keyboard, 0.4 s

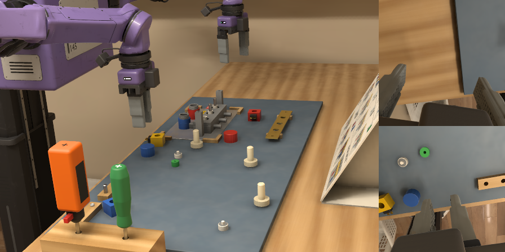R -134 429 1266, 1 100 1, -32 1 -95, 24. L 108 422 1796, 0 100 0, -62 0 -78, 94. Base. Camera 558, -2 34 94, 100 7 0

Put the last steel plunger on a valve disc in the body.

R> a53 f10 s90
